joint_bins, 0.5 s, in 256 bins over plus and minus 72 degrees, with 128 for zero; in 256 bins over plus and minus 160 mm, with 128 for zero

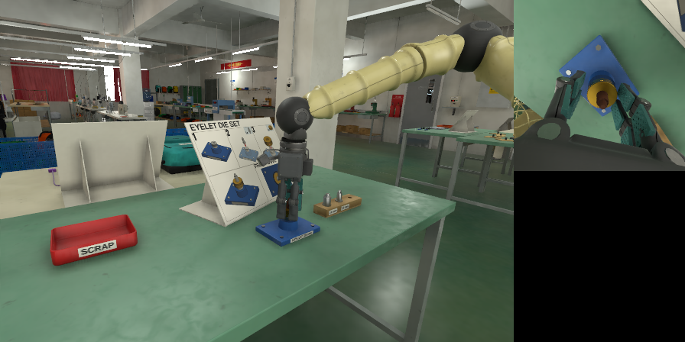R joints 133 32 45 104 -58 -67 -148, 727 -148 67, 0 -1 -100, 33 -94 1, 55. Torso joints 454. Base. Camera 417 430 334, 56 -78 -26, -81 -59 3

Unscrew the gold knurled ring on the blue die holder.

132 125 122 128 133 132 163 123 128 128 128 128
